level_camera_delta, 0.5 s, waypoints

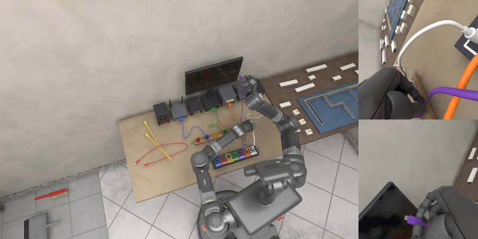R 316 1106 868, -57 40 72, 80 9 59, 2, tips 16 34 106, 19 58 108, 6 45 63, -10 43 56, -22 42 51. L 374 1427 696, -13 91 40, -95 0 -31, 0, tips 15 -40 126, 16 -54 126, 6 -45 63, -10 -43 56, -22 -41 51. Base. Camera 1461, -3 88 48, 100 4 0

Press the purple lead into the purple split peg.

R530619519465512472498t501509496i501491495m500500500r500500500l500500500 L500500500500500500501t502477491i504523490m500500500r500500500l501501500 B500500500
